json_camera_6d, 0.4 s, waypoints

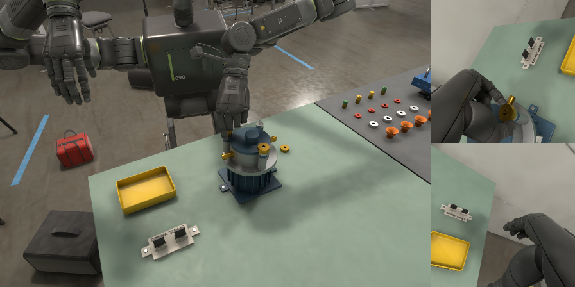R -284 -132 621, 5 76 65, 17 63 -75, 96, tips 15 -12 123, 21 106 124, 4 106 125, -13 107 122, -28 104 102. L 29 -33 716, 5 76 65, 19 -65 74, 13, tips 14 -27 124, 15 -66 124, 7 -44 63, -10 -42 57, -22 -42 51. Base. Camera 1417, -5 -76 -65
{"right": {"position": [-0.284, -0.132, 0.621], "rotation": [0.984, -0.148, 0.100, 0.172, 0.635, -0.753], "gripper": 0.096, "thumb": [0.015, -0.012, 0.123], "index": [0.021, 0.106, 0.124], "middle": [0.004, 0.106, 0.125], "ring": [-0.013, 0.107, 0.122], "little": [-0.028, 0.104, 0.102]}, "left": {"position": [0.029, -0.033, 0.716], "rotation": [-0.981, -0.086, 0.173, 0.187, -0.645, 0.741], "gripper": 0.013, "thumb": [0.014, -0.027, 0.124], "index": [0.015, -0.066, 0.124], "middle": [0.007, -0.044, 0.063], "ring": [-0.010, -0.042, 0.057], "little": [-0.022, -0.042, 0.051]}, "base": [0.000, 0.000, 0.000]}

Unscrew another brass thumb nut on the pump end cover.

{"right": {"position": [-0.285, -0.132, 0.621], "rotation": [0.984, -0.148, 0.100, 0.172, 0.634, -0.754], "gripper": 0.096, "thumb": [0.015, -0.012, 0.123], "index": [0.021, 0.106, 0.124], "middle": [0.004, 0.106, 0.125], "ring": [-0.013, 0.107, 0.122], "little": [-0.028, 0.104, 0.102]}, "left": {"position": [0.027, -0.034, 0.715], "rotation": [-0.828, -0.332, 0.452, 0.559, -0.562, 0.610], "gripper": 0.016, "thumb": [0.014, -0.025, 0.124], "index": [0.016, -0.068, 0.125], "middle": [0.007, -0.043, 0.064], "ring": [-0.010, -0.041, 0.057], "little": [-0.021, -0.041, 0.052]}, "base": [0.000, 0.000, 0.000]}
